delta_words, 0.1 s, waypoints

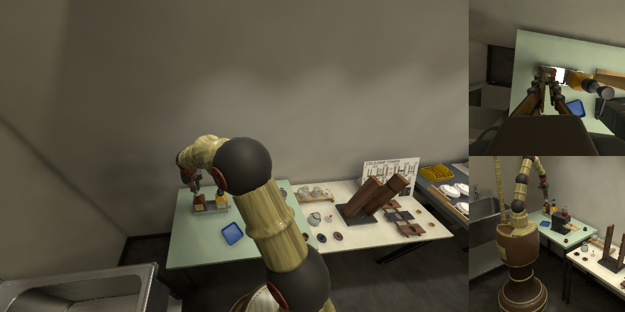R -204 731 539, -5 98 21, 95 -2 31, 8. Base. Camera 1745, 0 68 74, 100 0 0

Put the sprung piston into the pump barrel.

R down 7 near 1 tipaway 0 close 7 B500500500
